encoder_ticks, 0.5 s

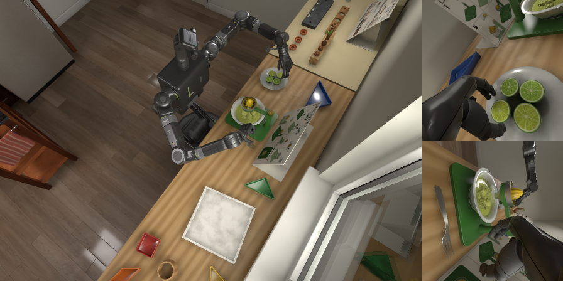R joints 77 35 -51 89 103 -75 -85, 544 -69 139, 51 32 -80, -52 86 1, 56, tips 14 11 124, 24 82 125, 7 82 125, -10 40 66, -22 39 60. L joints 64 90 -57 96 108 -60 -32, 439 469 57, 0 0 -100, -84 55 0, 56, tips 15 -11 125, 24 -82 126, 6 -82 126, -10 -40 66, -22 -39 59. Torso joints 245. Base. Camera 772 -598 1387, -29 27 -92, 80 59 -8
2925,2443,1465,3064,3214,1197,1080,56,14,11,124,24,82,125,7,82,125,-10,40,66,-22,39,60,2772,3069,1404,3143,3278,1371,1689,56,15,-11,125,24,-82,126,6,-82,126,-10,-40,66,-22,-39,59,245,0,0,2048

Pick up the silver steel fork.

2925,2443,1465,3064,3214,1197,1080,56,15,10,124,23,82,126,6,82,125,-10,40,66,-21,39,60,2828,3053,1472,3128,3264,1251,1729,56,15,-11,125,24,-82,126,6,-82,126,-10,-41,65,-22,-39,59,245,0,0,2048
